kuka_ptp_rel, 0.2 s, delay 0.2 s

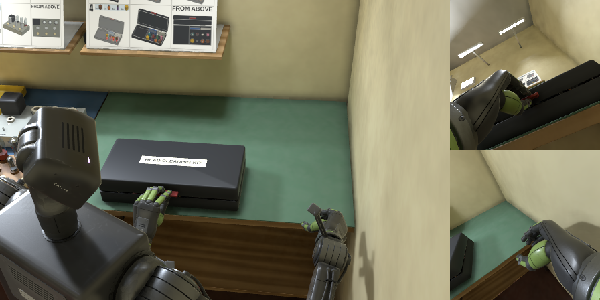R joints 17 41 -10 100 58 -45 52, 566 -243 906, 30 76 -57, 93 -36 1, 32, tips 15 23 124, 21 71 125, 4 71 125, -13 71 121, -28 73 109. L joints 28 34 -88 98 -90 -100 111, 450 156 884, 97 22 -6, -6 -3 -100, 1, tips 15 -37 124, 22 -53 126, 2 -54 125, -12 -55 121, -28 -49 110. Torso joints 400. Base. Camera -350 -648 1953, 62 46 -63, 57 -82 -4

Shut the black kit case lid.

R: PTP_REL {A1 -0.05, A2 -0.02, A3 -0.01, A4 -0.06, A5 0.03, A6 0.09, A7 -0.08}
L: PTP_REL {A1 -1.41, A2 -0.23, A3 1.80, A4 -0.61, A5 -0.99, A6 1.16, A7 0.44}
L: GRIP(0.0)
L: SET_middle({middle_x 0.6, middle_y 1.2, middle_z -1.1})
